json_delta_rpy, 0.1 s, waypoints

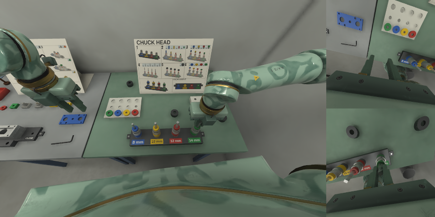R 295 -179 135, 0 -1 -100, -12 -99 1, 14. L 372 275 216, 0 0 -100, -6 -100 0, 37. Base. Camera 121 -8 543, 54 -7 -84, -12 -99 0

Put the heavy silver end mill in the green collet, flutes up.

{"right": {"position": {"x": -0.5, "y": -0.3, "z": -0.6}, "rotation": {"roll": 0.7, "pitch": 0.3, "yaw": 0.0}, "grip": 0.26}, "left": {"position": {"x": -0.1, "y": -0.1, "z": 0.3}, "rotation": {"roll": 0.5, "pitch": -0.1, "yaw": -0.8}, "grip": 0.33}, "base": {"forward": 0.4, "left": 0.6, "turn_left": 0.0}}
